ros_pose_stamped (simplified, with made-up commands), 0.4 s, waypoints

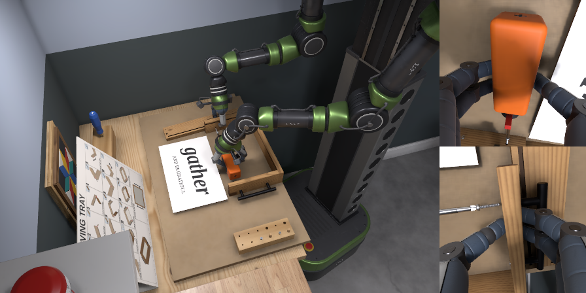R 380 -278 912, -2 -8 -100, -27 -96 9, 9, tips 0 -13 144, 12 13 145, -12 13 146. L 452 -97 905, -13 -9 -99, 95 -28 -10, 35, tips 0 28 145, 12 -25 145, -12 -25 145. Base. Camera 893 571 1951, -33 -55 -77, -84 54 -3
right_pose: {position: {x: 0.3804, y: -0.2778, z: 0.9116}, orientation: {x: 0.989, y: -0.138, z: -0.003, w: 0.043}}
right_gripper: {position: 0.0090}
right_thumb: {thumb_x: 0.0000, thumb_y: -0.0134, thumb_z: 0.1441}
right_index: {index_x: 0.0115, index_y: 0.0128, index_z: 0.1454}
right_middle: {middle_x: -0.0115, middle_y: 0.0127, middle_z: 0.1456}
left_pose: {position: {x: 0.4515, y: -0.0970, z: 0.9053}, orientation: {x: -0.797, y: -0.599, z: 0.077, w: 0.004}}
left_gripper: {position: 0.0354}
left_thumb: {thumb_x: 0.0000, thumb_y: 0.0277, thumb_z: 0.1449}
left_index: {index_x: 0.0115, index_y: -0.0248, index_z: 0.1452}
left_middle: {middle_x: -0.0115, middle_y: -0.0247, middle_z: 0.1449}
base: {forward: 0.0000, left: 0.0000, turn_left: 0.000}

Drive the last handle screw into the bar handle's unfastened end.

right_pose: {position: {x: 0.3799, y: -0.2777, z: 0.9079}, orientation: {x: 0.989, y: -0.139, z: -0.003, w: 0.044}}
right_gripper: {position: 0.0000}
right_thumb: {thumb_x: 0.0000, thumb_y: 0.0178, thumb_z: 0.1269}
right_index: {index_x: 0.0115, index_y: -0.0159, index_z: 0.1294}
right_middle: {middle_x: -0.0115, middle_y: -0.0181, middle_z: 0.1277}
left_pose: {position: {x: 0.4503, y: -0.0980, z: 0.9056}, orientation: {x: -0.797, y: -0.599, z: 0.077, w: 0.004}}
left_gripper: {position: 0.0204}
left_thumb: {thumb_x: 0.0000, thumb_y: -0.0100, thumb_z: 0.1271}
left_index: {index_x: 0.0115, index_y: 0.0025, index_z: 0.1350}
left_middle: {middle_x: -0.0115, middle_y: 0.0045, middle_z: 0.1328}
